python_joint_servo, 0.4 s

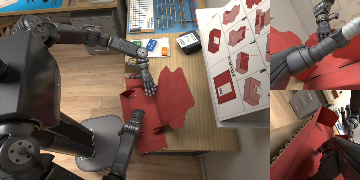R joints 33 37 -79 101 -137 35 152, 388 -33 814, 27 -1 -96, 5 100 0, 40, tips 9 4 104, 11 75 105, 5 37 61, -8 34 55, -18 33 49. L joints 31 35 -55 61 123 -63 -88, 438 133 827, -21 -45 -87, -23 88 -41, 81, tips 102 -1 26, 22 -121 81, 4 -124 91, -15 -122 82, -33 -102 73. Torso joints 839. Base. Camera 409 -300 1723, -2 44 -90, 98 -16 -10
right.servo_j([0.577, 0.646, -1.373, 1.756, -2.385, 0.614, 2.654])
right.gripper.move(0.040)
right.move_thumb(0.009, 0.004, 0.104)
right.move_index(0.011, 0.075, 0.105)
right.move_middle(0.005, 0.037, 0.061)
right.move_ring(-0.008, 0.034, 0.055)
right.move_little(-0.018, 0.033, 0.049)
left.servo_j([0.535, 0.611, -0.960, 1.071, 2.144, -1.102, -1.535])
left.gripper.move(0.081)
left.move_thumb(0.102, -0.001, 0.026)
left.move_index(0.022, -0.121, 0.081)
left.move_middle(0.004, -0.124, 0.091)
left.move_ring(-0.015, -0.122, 0.082)
left.move_little(-0.033, -0.102, 0.073)
torso.move(0.839)
base.move(0.000, 0.000, 0.000)

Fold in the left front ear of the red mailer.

right.servo_j([0.579, 0.638, -1.384, 1.720, -2.365, 0.595, 2.633])
right.gripper.move(0.039)
right.move_thumb(0.012, 0.004, 0.105)
right.move_index(0.012, 0.075, 0.105)
right.move_middle(0.005, 0.037, 0.060)
left.servo_j([0.489, 0.643, -0.966, 1.130, 2.139, -1.127, -1.546])
left.move_thumb(0.102, 0.000, 0.026)
left.move_middle(0.004, -0.126, 0.088)
left.move_little(-0.034, -0.102, 0.072)
torso.move(0.838)
